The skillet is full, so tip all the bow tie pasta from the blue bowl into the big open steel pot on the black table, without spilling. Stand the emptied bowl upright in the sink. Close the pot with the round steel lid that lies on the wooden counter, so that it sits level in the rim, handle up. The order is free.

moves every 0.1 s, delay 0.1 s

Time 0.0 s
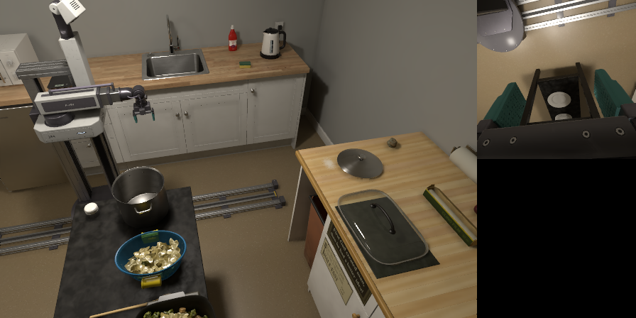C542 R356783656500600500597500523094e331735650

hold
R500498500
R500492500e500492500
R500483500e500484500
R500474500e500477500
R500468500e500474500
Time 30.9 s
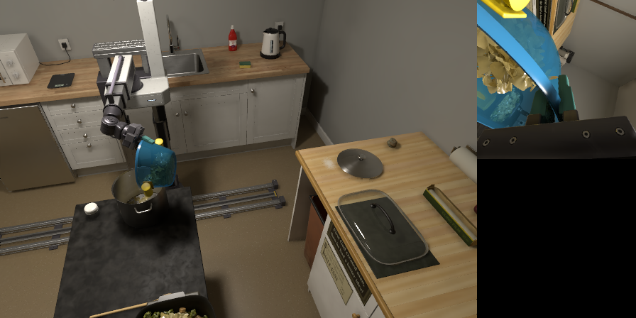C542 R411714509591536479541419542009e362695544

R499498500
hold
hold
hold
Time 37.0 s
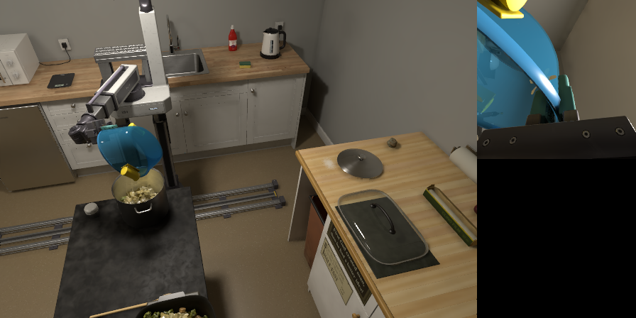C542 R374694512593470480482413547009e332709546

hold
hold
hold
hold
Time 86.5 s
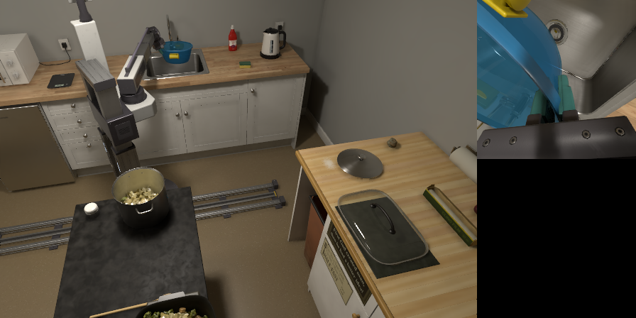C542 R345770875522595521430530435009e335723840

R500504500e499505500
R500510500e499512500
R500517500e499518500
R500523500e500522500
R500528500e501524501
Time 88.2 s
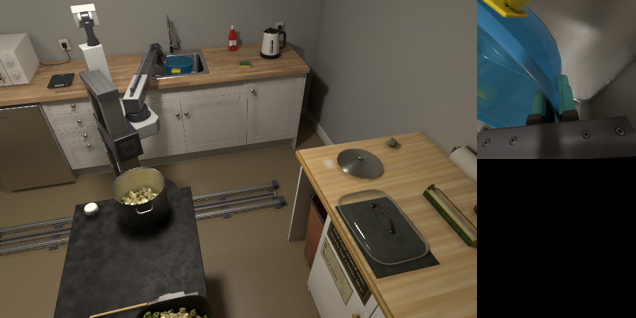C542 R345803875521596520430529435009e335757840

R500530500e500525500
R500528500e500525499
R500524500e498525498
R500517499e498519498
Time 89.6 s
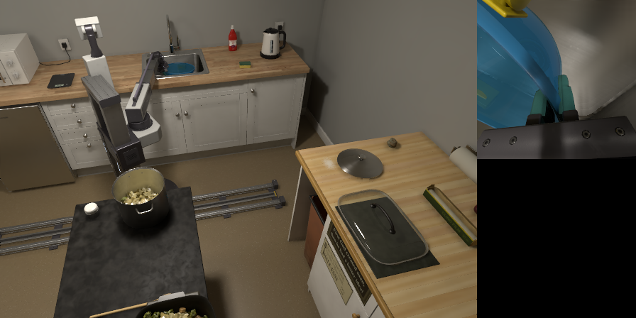C542 R345819875522595521430531435009e335772840

R500504500
R500505500
R500505500
R500505500
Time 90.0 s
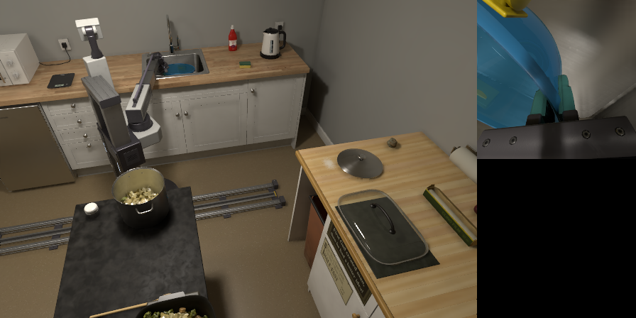C542 R345820875522595521430531435009e335774840

R500499500e500500500
hold
hold
hold
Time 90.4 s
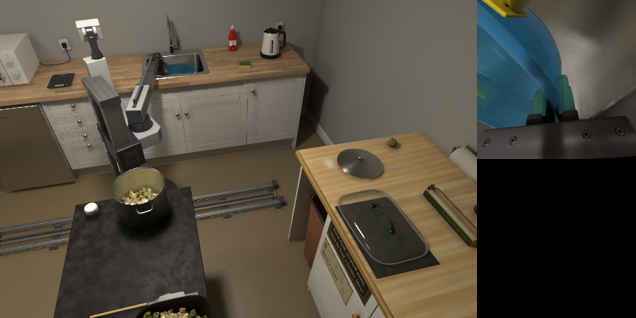C542 R345821875523595521430531435009e334774840

hold
R500500500500500500540
R500500500500500500540
R500500500500500500540
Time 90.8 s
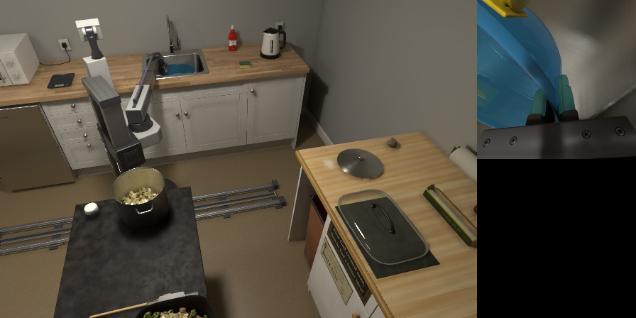C542 R345821875522595521430530435009e335774840

R500500500500500500540
R500500500500500500534
hold
hold
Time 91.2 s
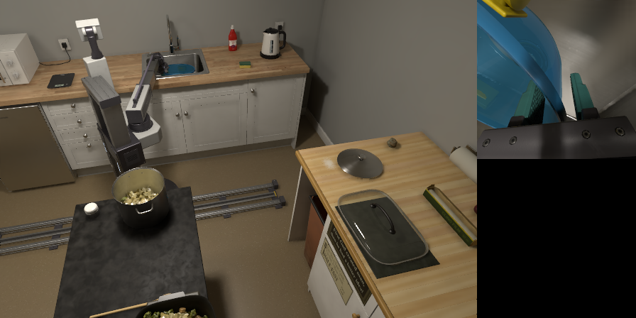C542 R345821875522595521430530435042e335774840

hold
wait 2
R500499500
R500495500e500496499
R500489500e500490499
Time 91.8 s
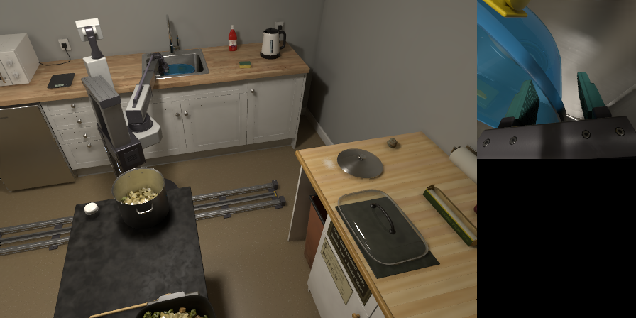C542 R345821875522595521430530435054e335774840

R500482500e500483499
R500476500e499478499
R500471500e498475498
R500467499e498475497
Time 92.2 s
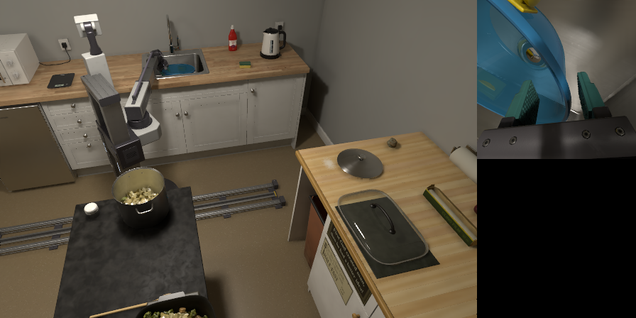C542 R345814875522595521430531435054e335768840

R500469500500500500500e499475498
R500469500e499475499
R500470500e500475500
R500469500e500475499
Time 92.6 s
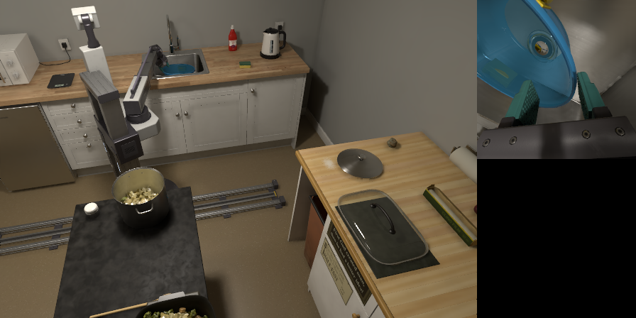C542 R345803875524595522431532435054e334758840

R500470500e500475500
R500469500e500475500
R500469500e500475500
R500469500e500475499
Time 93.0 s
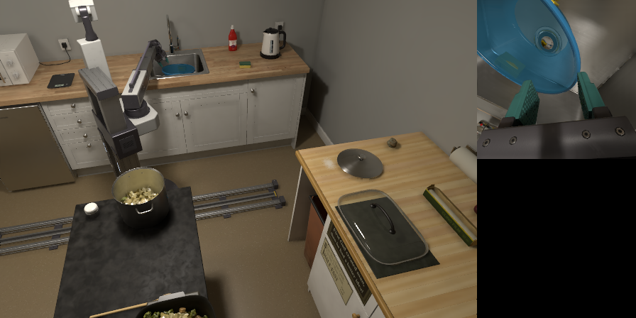C542 R345793875524595522431532435054e334748839

R500469500e500475500
R500469500e500475500
R500472500e501475500
R500477500e502476502
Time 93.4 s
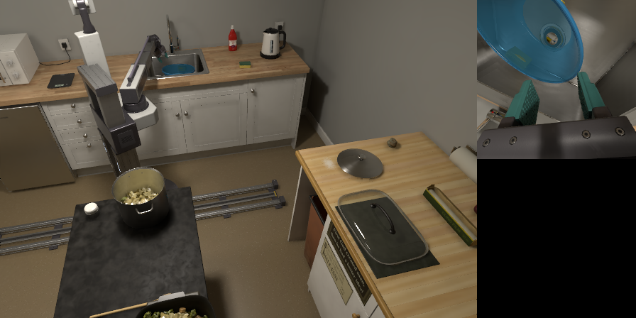C542 R345783875524595522431532435054e334738839

R500484500e501484501
hold
hold
hold
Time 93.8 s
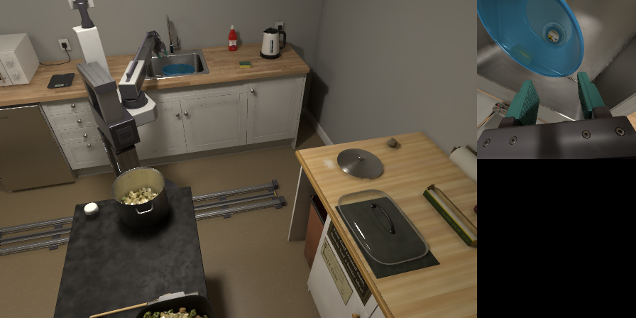C542 R345778875523595521430531435054e335731840

hold
R503502493498501503506
R507504485495501506500
R511505475492502509500
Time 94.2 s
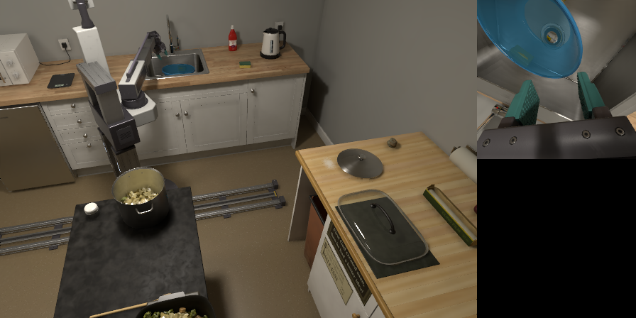C542 R345779873521596519429528435054e335732840

R513505469489503512500
R513505465488503514500
R512503467489502514500
R508501478492501509500
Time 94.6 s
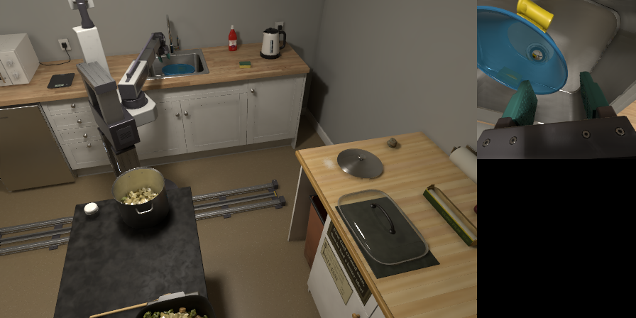C542 R350780862506600505424508435060e345732835

R503500491
hold
R500500500
hold
hold
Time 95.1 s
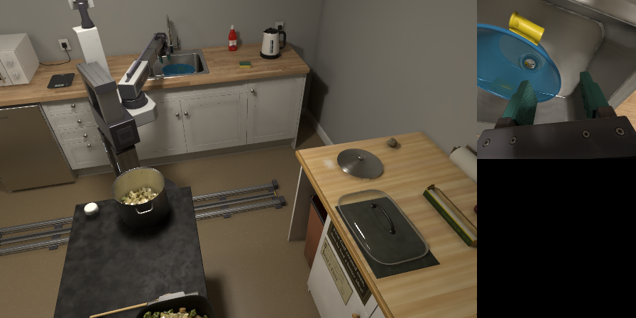C542 R352780858500600500424500435060e350732833

hold
B501500497
B502499493
B503498487
B505498482
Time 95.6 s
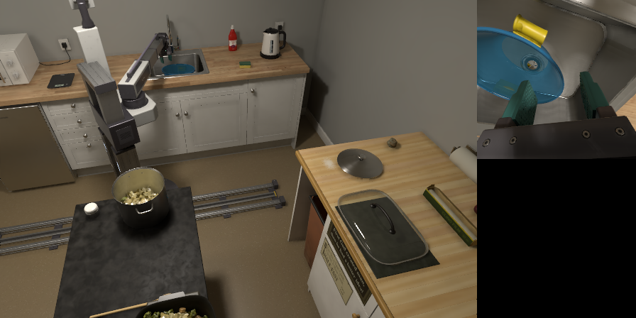C542 R355781858500600500423500436060e352732833

B507497477
B509496472
B512496466
B514495461
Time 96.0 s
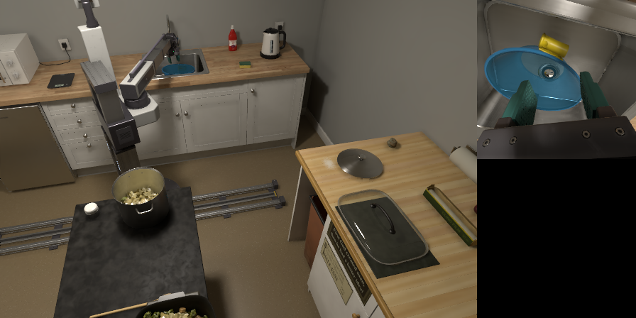C542 R373780856500600500418500442060e366732832

B516494457
B519495452
B522495447
B524494444
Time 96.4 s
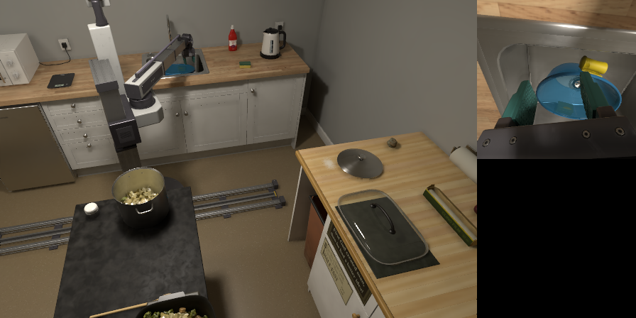C542 R406780851500600500411500453060e394732828

B527495440
B531496436
B535497432
B538498429
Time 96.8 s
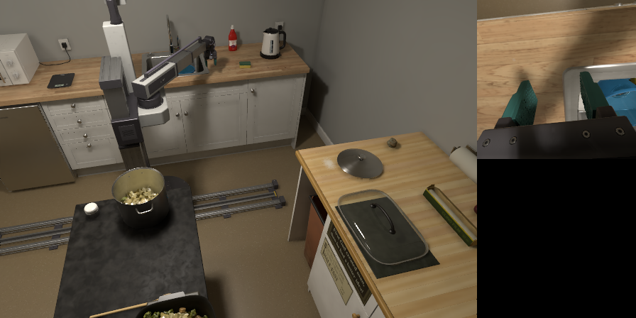C542 R451781840500600500405500470060e434732819

B542500425
B544503423
B547506420
B549509418
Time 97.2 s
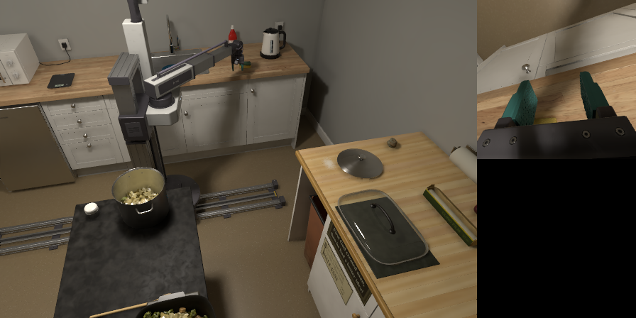C542 R504781818500600500400500492060e482732801

B551512417
B552516415
B553520413
B553524412
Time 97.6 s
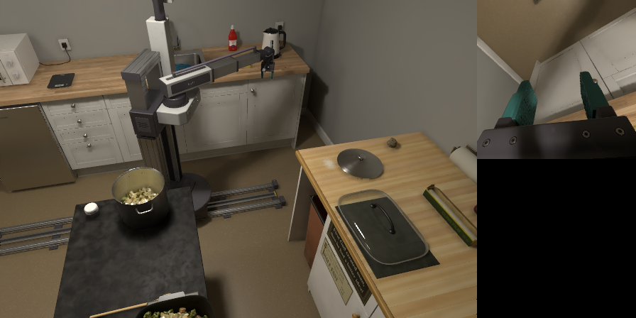C542 R559781786500600500401500517060e533732775

B552528411
B550532411
B548534413
B546537411
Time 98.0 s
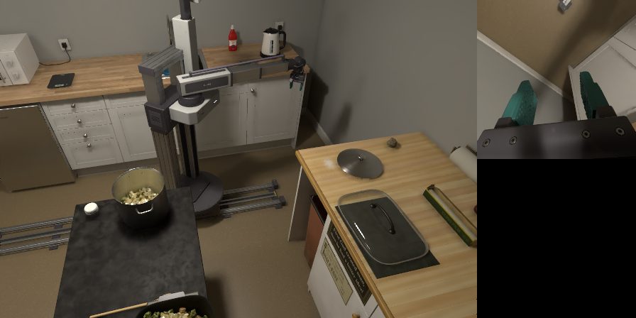C542 R606780745500600500409500542060e578732741

B543540412
B538542414
B535543414
B531543415
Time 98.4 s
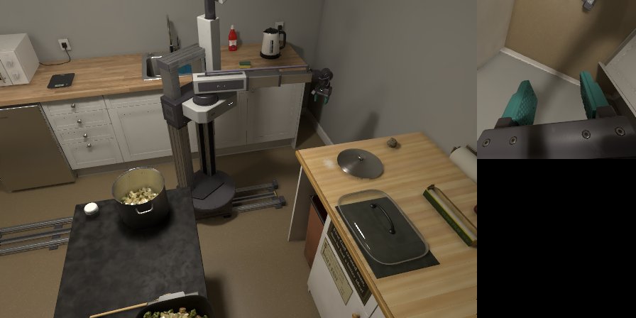C542 R640780701500600500423500564060e612732703

B527543418
B523541421
B519540424
B514538427
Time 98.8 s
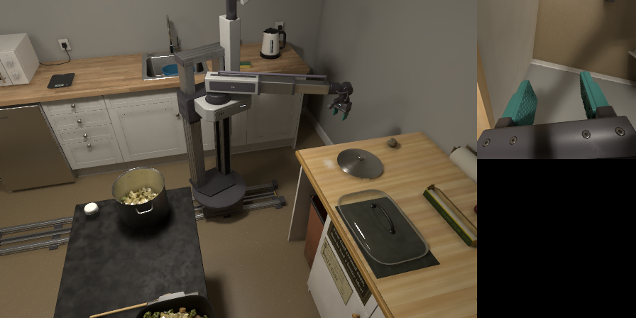C542 R658781657500600500441500581060e632732665

B512536429
B510533432
B507531436
B504528441
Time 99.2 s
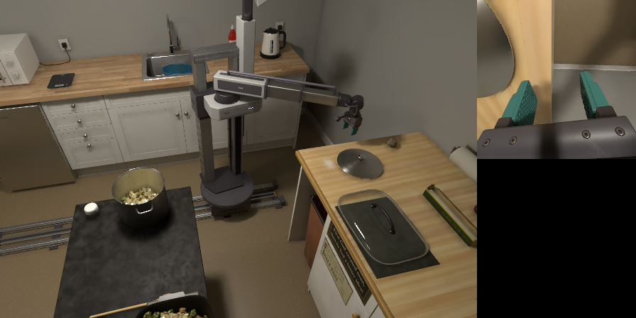C542 R662781621500600500459500591060e639732633

B503525445
B502523448
B500520453
B500517458
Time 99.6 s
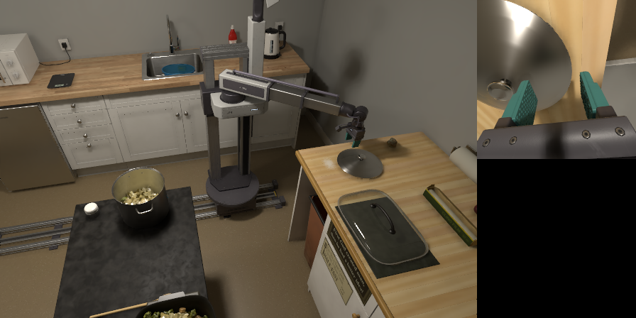C542 R658781595500600500474500597060e637732610

B500514463
B499511468
B499509473
B499508478
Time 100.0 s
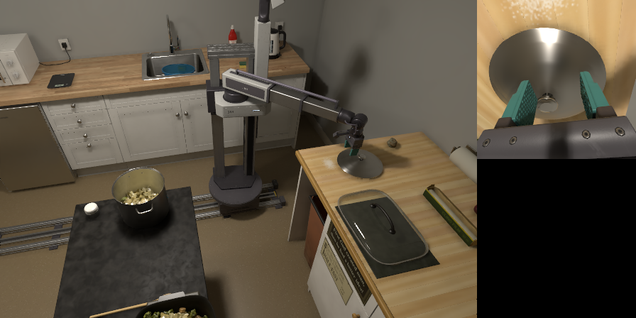C542 R652781579500600500484500599060e632732595

B499506483
B500504489
B500502494
hold
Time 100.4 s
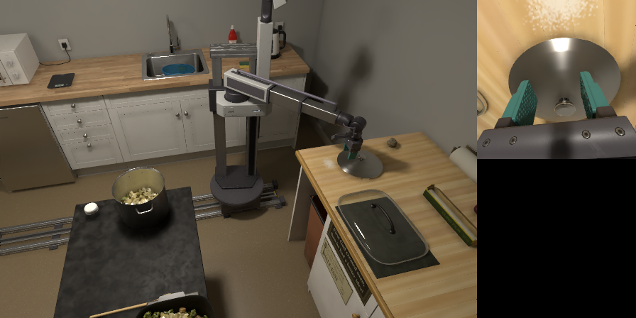C542 R649780573500600500489500599060e629732588

hold
hold
hold
R519500503
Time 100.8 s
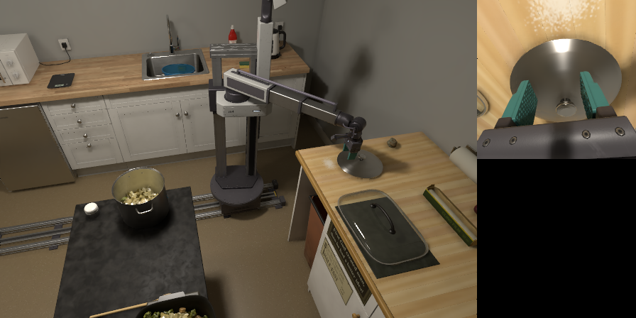C542 R648781573500600500489500599060e629732588

R539500506
R552500508
R549500507
R532500505
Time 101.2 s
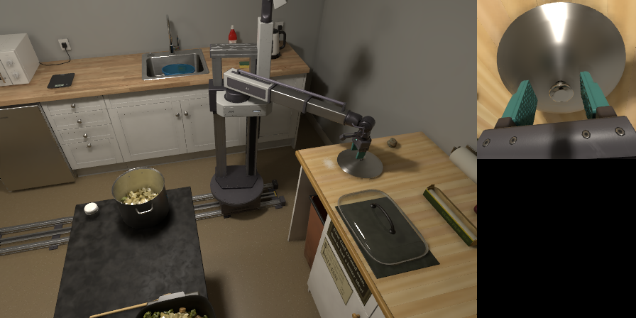C542 R663781575500600500489500599060e640732589

R514500502
hold
hold
hold
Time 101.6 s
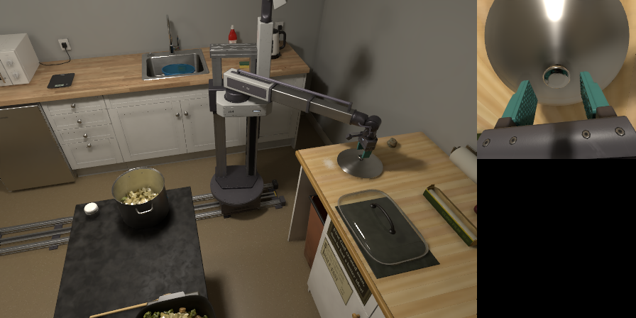C542 R668780576500600500489500599060e648732590

R500503500
R500509500e500509500
R500517500e500517500
R500523500e500522500
R500522500e500522500
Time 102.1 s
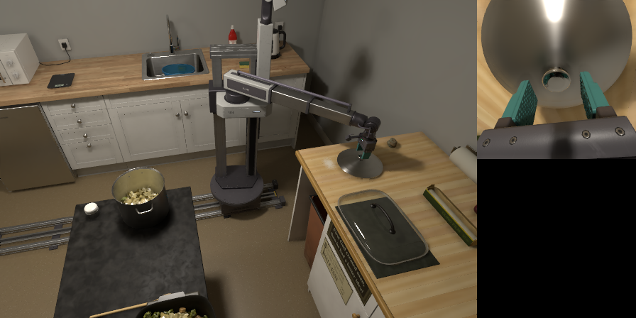C542 R668783576500600500489500599060e647735590

R500516500e500516500
hold
hold
hold
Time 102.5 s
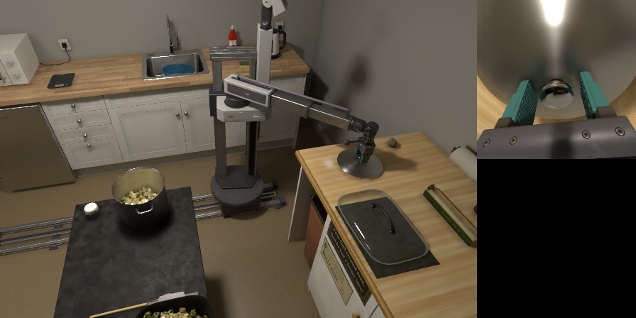C542 R668790576500600500489500599060e647741590

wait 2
R500500500500500500460
R500500500500500500460
R500500500500500500460
hold
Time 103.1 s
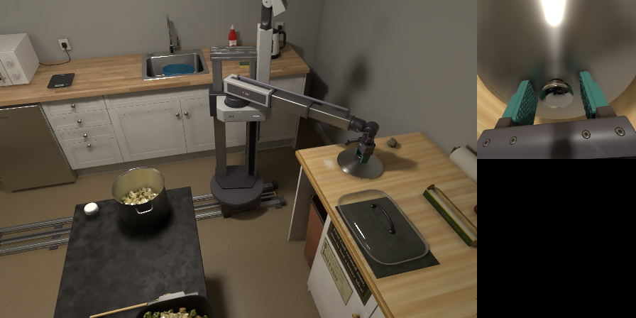C542 R668790576500600500489500599054e647741590

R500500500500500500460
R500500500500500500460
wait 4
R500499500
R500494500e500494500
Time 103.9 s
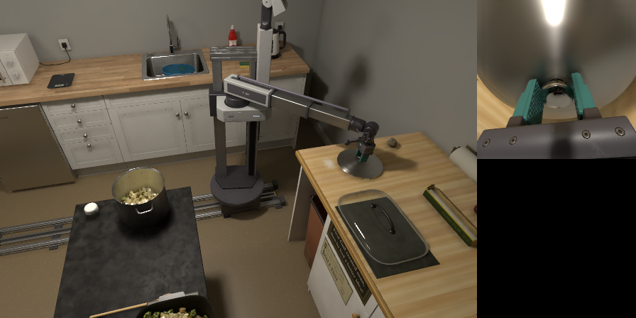C542 R668790576500600500489500599040e647741590

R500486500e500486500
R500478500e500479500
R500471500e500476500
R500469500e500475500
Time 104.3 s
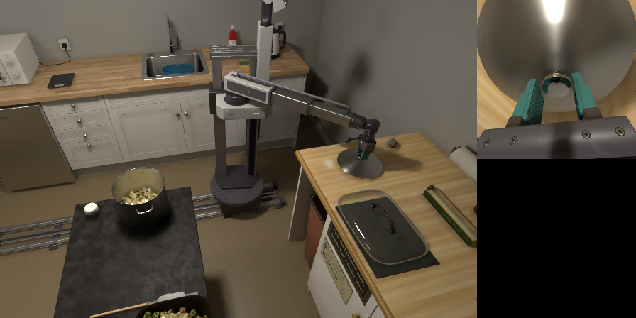C542 R668784576500600500489500599041e648737590

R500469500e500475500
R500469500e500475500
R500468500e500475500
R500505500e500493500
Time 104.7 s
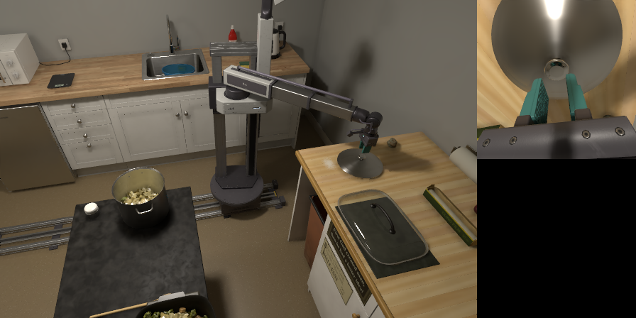C542 R668774576500600500489500599023e648727590

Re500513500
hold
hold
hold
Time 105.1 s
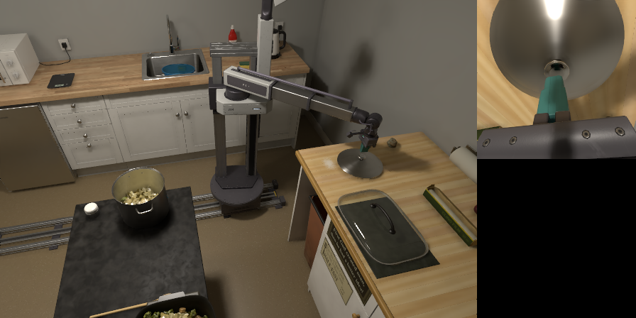C542 R669777576500600500489500599000e647728590

R500499500500500500540
R500500500500500500540
R500500500500500500540
R500500500500500500540
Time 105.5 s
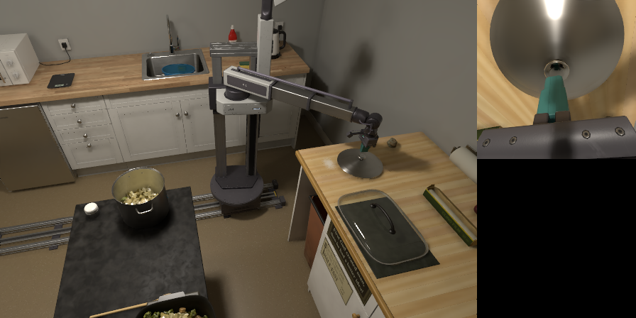C542 R668777576500600500489500599002e648728590

R500500500500500500540
R500500500500500500540
R500500500500500500535
hold
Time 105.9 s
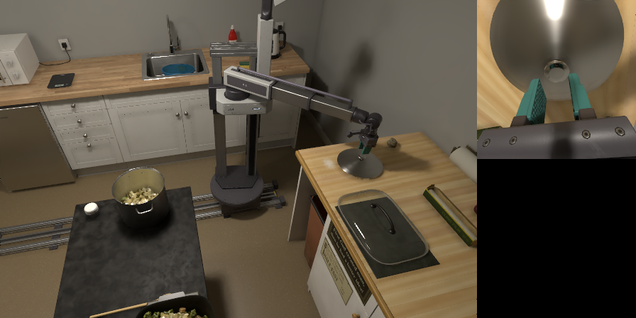C542 R668777576500600500489500599038e647728590

R500500500
hold
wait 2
R500501500
R500506500e500506500
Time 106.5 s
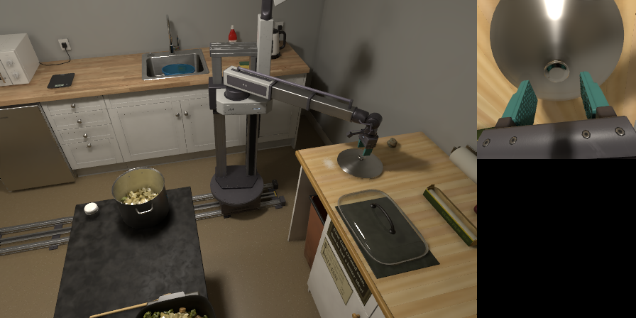C542 R668777576500600500489500599059e647728590

R500514500e500514500
R500523500e500521500
R500528500e500525500
R500528500e500525500
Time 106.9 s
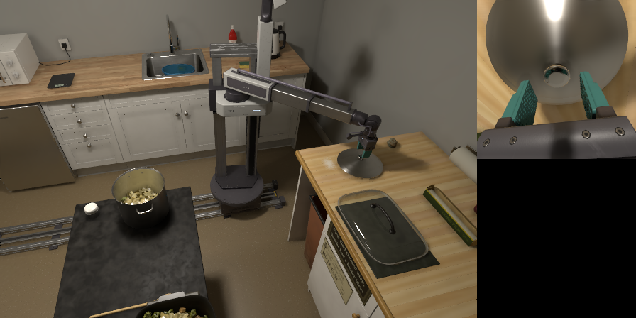C542 R668781576500600500489500599059e647732590

R500524500e500524500
R500516500e500516500
hold
R500500500
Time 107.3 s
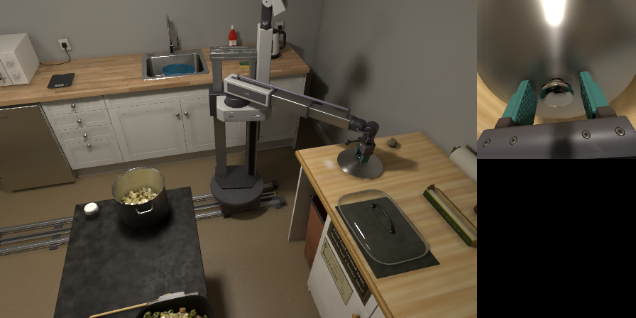C542 R668790576500600500489500599059e647741590

hold
hold
R500500500500500500460
R500500500500500500460
R500500500500500500460
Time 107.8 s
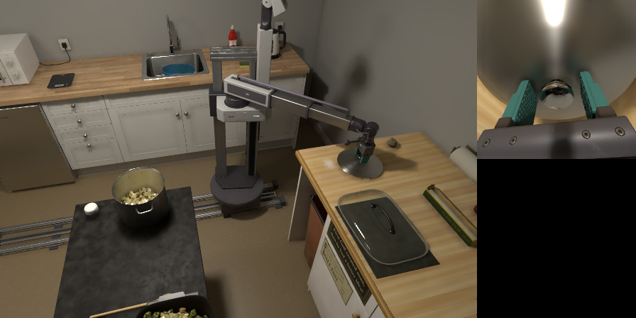C542 R668790576500600500489500599059e647741590

hold
R500500500500500500460
R500500500500500500460
hold
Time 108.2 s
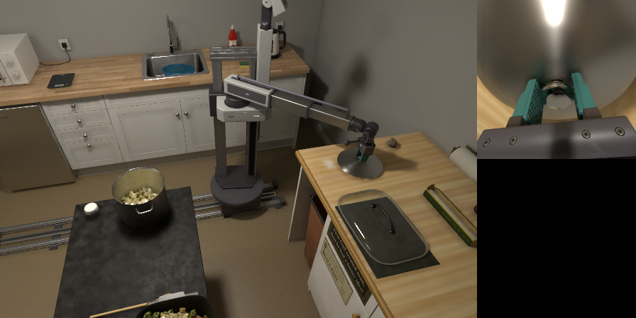C542 R668790576500600500489500599040e647741590

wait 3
R500499500
R500496500e500496500
R500489500e500489500
R500480500e500482500
R500473500e500476500
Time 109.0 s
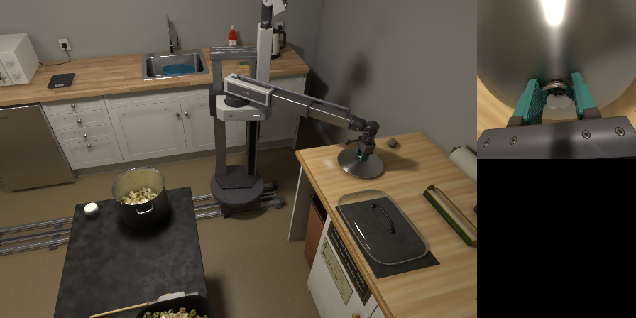C542 R668788576500600500489500599040e647740590

R500467500e500474500
R500467500e500475500
R500467500e500475500
R500467501e500475500
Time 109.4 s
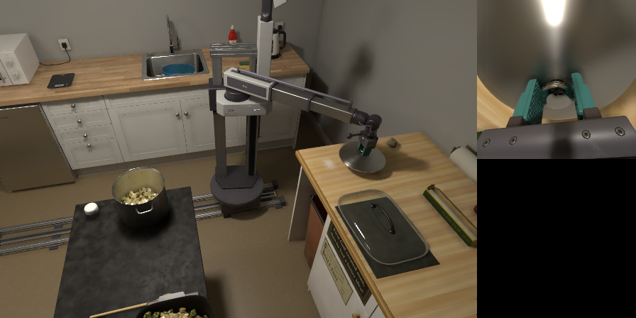C542 R668778576500600500489500599040e648730589

R500467501e500475500
R500467500e500475500
R499468500e500475500
R499469500e499475500
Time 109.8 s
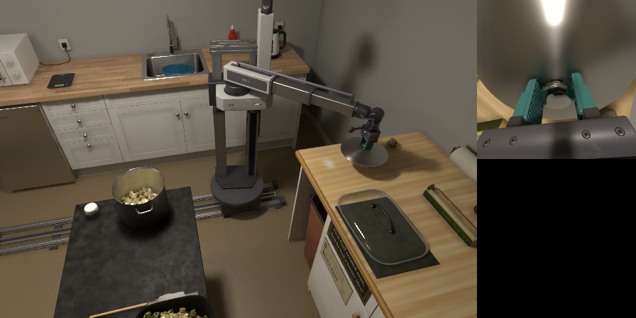C542 R668768576500600500489500599040e648720590

R500472500e500475500
R500479500e500480500
Re500490500
hold
